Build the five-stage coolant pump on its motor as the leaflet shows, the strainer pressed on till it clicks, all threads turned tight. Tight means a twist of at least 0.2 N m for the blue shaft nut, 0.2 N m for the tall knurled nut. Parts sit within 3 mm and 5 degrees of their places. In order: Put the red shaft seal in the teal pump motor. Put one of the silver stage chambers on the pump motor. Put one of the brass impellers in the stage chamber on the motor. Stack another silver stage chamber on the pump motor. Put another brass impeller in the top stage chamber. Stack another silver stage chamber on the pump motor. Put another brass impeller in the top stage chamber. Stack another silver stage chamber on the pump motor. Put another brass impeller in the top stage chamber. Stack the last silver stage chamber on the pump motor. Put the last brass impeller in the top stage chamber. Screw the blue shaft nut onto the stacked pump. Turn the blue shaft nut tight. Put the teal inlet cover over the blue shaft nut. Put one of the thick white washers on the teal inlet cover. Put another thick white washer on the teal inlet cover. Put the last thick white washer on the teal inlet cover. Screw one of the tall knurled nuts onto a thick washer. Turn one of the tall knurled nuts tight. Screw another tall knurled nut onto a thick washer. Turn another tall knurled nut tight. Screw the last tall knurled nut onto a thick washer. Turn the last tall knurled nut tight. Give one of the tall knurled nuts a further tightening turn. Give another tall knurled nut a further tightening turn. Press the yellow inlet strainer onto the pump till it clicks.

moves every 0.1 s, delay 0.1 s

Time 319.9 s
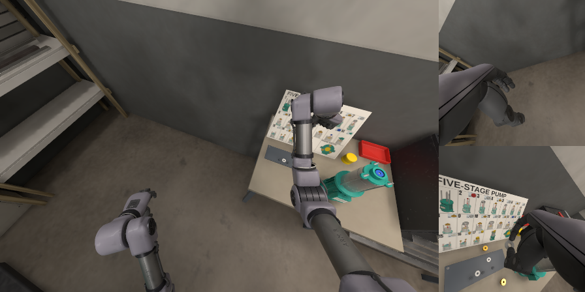C561 R609626342499600500593500537007t515530608i522558610m505545564r488543557l472539552e580627268 L434664269495600498511498401059t515490625i524416626m505416625r486415622l464416609e467651181

B496491478
R500500500500500499500 B492482459
B488475445
B486472438
B487474441
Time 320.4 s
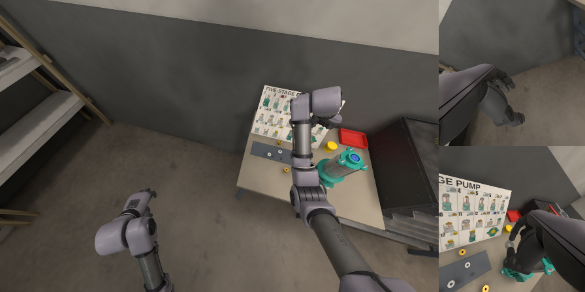C560 R611624343500600500593500537007t515530608i522558610m505545564r488543557l472539552e581625269 L436661270495600498510499401059t515490625i524416626m505416625r486415622l464416609e469649182

B489478449
B492484463
B496492482
hold
hold
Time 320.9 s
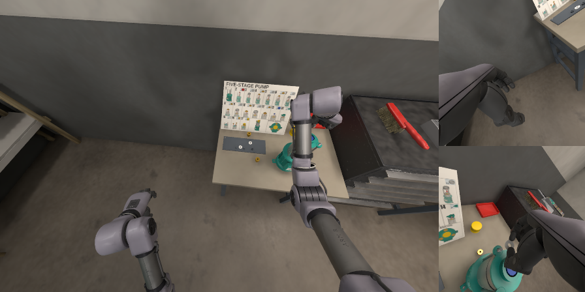C561 R603627346500600500592500539007t515530608i522558610m505545564r488543557l472539552e573628272 L429665270495600498512498401059t515490625i524416626m505416625r486415622l464416609e462653183

hold
Rt501504499i500495497
hold
R500500500
hold
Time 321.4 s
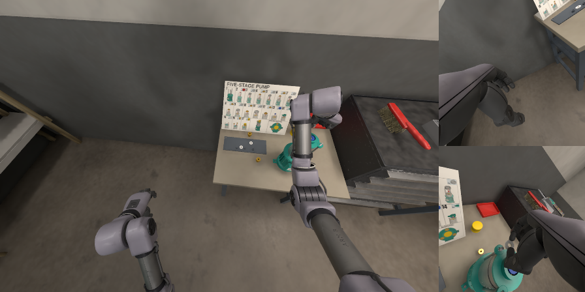C561 R604628346500600500592500539007t516529609i522558609m505545564r488543557l472539552e576629272 L430666270495600498512499401059t515490625i524416626m505416625r486415622l464416609e465654183

hold
hold
hold
R500504501
R500507501
R500508501500499500500
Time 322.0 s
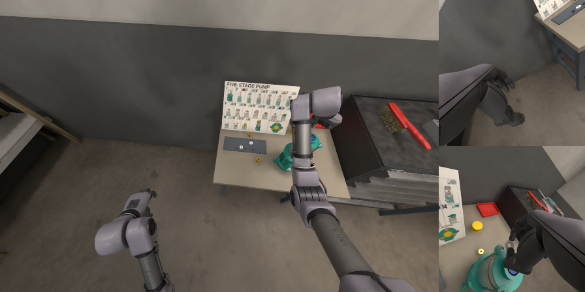C561 R604629346500600500592500539007t516529609i522558609m505545564r488543557l472539552e576630272 L430666270495600498512499401059t515490625i524416626m505416625r486415622l464416609e465654182

R500506501
hold
R500501501
hold
R500500500
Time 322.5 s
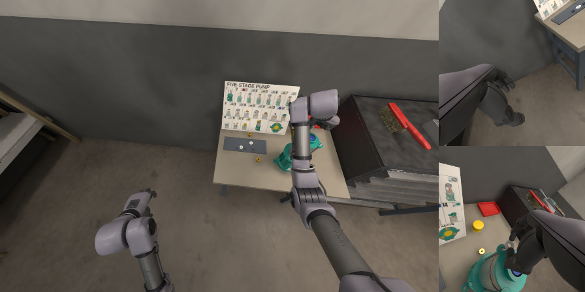C561 R604631346500600500592500540007t516529609i522558609m505545564r488543557l472539552e576630271 L430666270495600498512499401059t515490625i524416626m505416625r486415622l464416609e465654182

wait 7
R500501500500500501500
R500503500501500503500
R501505500502500504500
R501505499503500504500
R500505499502500503500
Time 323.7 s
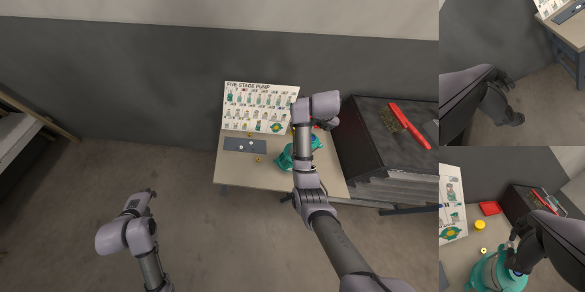C561 R604632346497600501592502540007t516529609i522558609m505545564r488543557l472539552e577631270 L430666270495600498512499401059t515490625i524416626m505416625r486415622l464416609e465654182

R500505500
R500504501
R501504500
R500504500
R500504500
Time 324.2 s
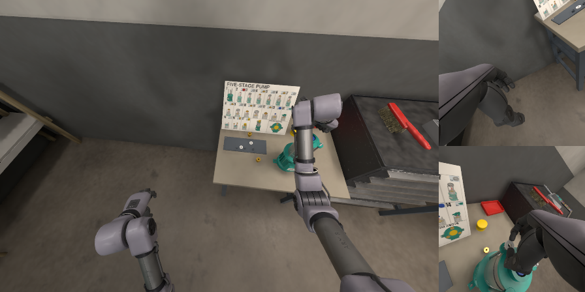C561 R604635347494600503592504540007t516529609i522558609m505545564r488543557l472539552e579632268 L430666270495600498512499401059t515490625i524416626m505416625r486415622l464416609e465654182

R500504500
R500504500
R500504500t501505498i500497499
R500505500
R500505500
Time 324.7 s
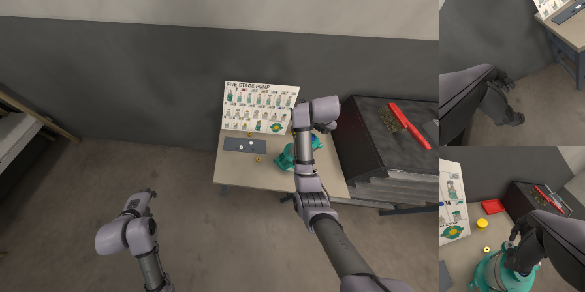C561 R604637346494600503592504540007t516530609i522558609m505545564r488543557l472539552e579633267 L430666270495600498512499401059t515490625i524416626m505416625r486415622l464416609e465654183

R500504500501500500500
R500503500
hold
hold
hold
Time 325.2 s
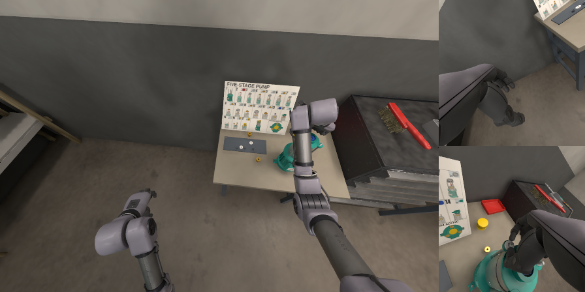C561 R604639346494600504592504540006t516530609i522558610m505545564r488543557l472539552e579634266 L430666270495600498512499401059t515490625i524416626m505416625r486415622l464416609e465654183

Rt501502499i500498499
Rt499500500i500499500
Rt500499500i500501500
hold
Rt500498500i500502500
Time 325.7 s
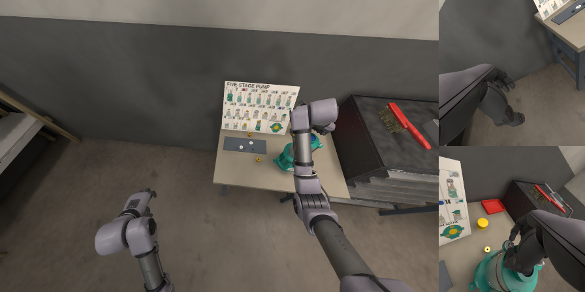C561 R604639346494600504592504540007t515529609i522559610m505545564r488543557l472539552e579634266 L430666270495600498512499401059t515490625i524416626m505416625r486415622l464416609e465654182

Rt500496500i501507500m500499505r500498504l500499503
Rt500497500m500500506r500499505l500499505
Rt500499500m500500506r500499505l500499505
Rt500501500m500500505r500499505l500499504
hold
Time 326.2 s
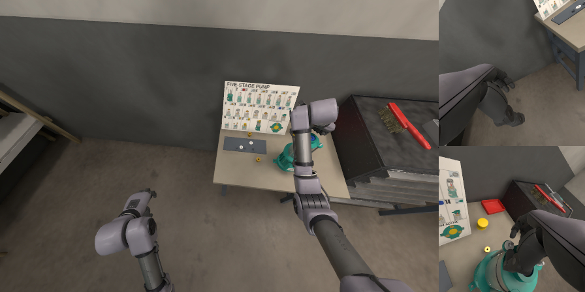C561 R604639346494600504592504540013t515526609i523566610m505544572r489541563l473538558e579634266 L430666270495600498512499401059t515490625i524416626m505416625r486415622l464416609e465654182

R500497500
R500492500m500500501r500500501
R500486500
R500482500
R500481500
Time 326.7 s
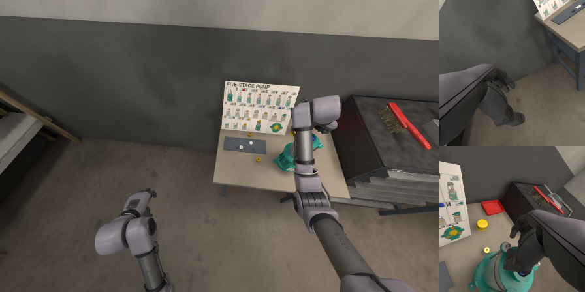C561 R604633346494600504592504540013t515527609i523566610m505544574r489540566l473537559e579632268 L430666270495600498512499401059t515490625i524416626m505416625r486415622l464416609e465654182

R500481500
R500484500
R500488500
R500493500
hold
